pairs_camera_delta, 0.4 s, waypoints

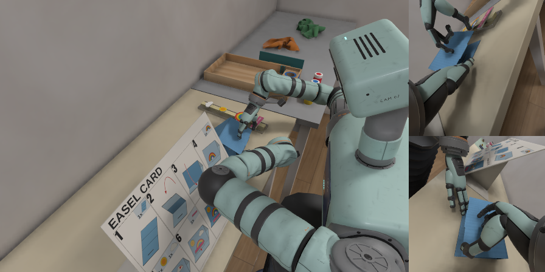R 159 -12 1055, 0 76 65, -74 44 -51, 44, tips 13 0 101, 13 78 101, 5 37 63. L 181 122 1006, -1 76 65, 56 55 -63, 25, tips 46 -87 62, 22 -120 82, 4 -129 85. Base. Camera 737, 0 -76 -65

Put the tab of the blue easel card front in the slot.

R: position x=-21 y=+9 z=+25 rotation rx=+0.2 ry=-7.2 rz=-6.4 grip=+1 thumb thumb_x=+0 thumb_y=+0 thumb_z=+0 index index_x=-1 index_y=+1 index_z=+1 middle middle_x=+0 middle_y=+0 middle_z=+0 | L: position x=-1 y=+8 z=+4 rotation rx=-2.7 ry=+0.8 rz=-2.2 grip=-15 thumb thumb_x=+0 thumb_y=+0 thumb_z=+0 index index_x=-1 index_y=+0 index_z=+0 middle middle_x=-5 middle_y=+27 middle_z=+20 | base forward=+0 left=+0 turn_left=+0.0
